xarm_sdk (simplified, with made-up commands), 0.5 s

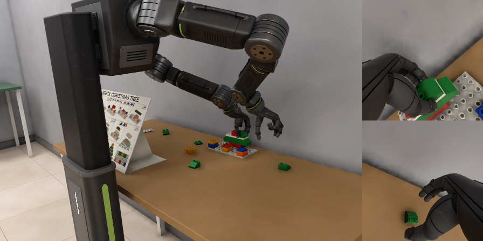R 445 -288 123, 0 0 -100, 93 -36 0, 56, tips 12 5 105, 20 74 105, 6 73 106, -8 33 55, -18 32 50. L 528 -88 69, 0 2 -100, -100 1 0, 29, tips 12 -16 105, 19 -58 106, 4 -57 106, -8 -36 47, -18 -35 43. Base. Camera -491 -1044 506, 58 78 -25, 79 -61 -8
right.set_servo_cartesian([444.5, -288.4, 122.8, 180.0, 0.0, 69.2])
right.set_gripper_position(589)
right.move_thumb(12.0, 5.0, 104.6)
right.move_index(19.9, 73.5, 105.4)
right.move_middle(5.9, 73.4, 105.7)
right.move_ring(-8.2, 33.4, 55.4)
right.move_little(-17.6, 32.4, 50.1)
left.set_servo_cartesian([528.4, -88.3, 68.7, 179.8, 1.0, -90.3])
left.set_gripper_position(303)
left.move_thumb(12.0, -15.9, 104.6)
left.move_index(18.9, -57.7, 105.7)
left.move_middle(4.2, -56.8, 105.6)
left.move_ring(-8.2, -35.9, 47.0)
left.move_little(-18.4, -35.4, 43.1)
base.move(0.0, 0.0, 0.0)

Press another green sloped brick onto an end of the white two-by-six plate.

right.set_servo_cartesian([464.0, -316.7, 91.2, 180.4, -0.2, 33.9])
right.set_gripper_position(595)
right.move_thumb(12.1, 5.1, 104.6)
right.move_index(19.9, 73.7, 105.4)
right.move_middle(5.8, 73.6, 105.7)
right.move_ring(-8.3, 33.5, 54.8)
right.move_little(-17.3, 32.3, 50.2)
left.set_servo_cartesian([527.7, -86.4, 98.1, 179.8, 1.0, -90.2])
left.set_gripper_position(536)
left.move_thumb(12.0, -4.6, 104.6)
left.move_index(18.9, -72.4, 105.6)
left.move_middle(5.0, -72.5, 105.6)
left.move_ring(-8.2, -34.9, 50.0)
left.move_little(-18.4, -34.4, 46.1)
